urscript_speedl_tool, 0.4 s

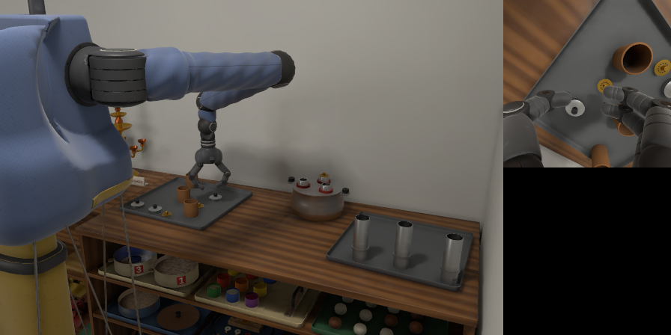R -176 729 1885, 1 100 1, -98 1 -18, 48, tips 0 -36 159, 15 34 160, -15 34 160. Base. Camera 823, 0 32 95, 100 1 0

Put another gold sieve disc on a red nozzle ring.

speedl(in_tool([-0.015, 0.100, 0.129, 0.01, 0.01, 0.04]), a=5)
rq_move(175)
set_thumb([0.000, 0.000, 0.000])
set_index([0.000, 0.000, 0.000])
set_middle([0.000, 0.000, 0.000])
set_base([0.000, 0.000, 0.000])
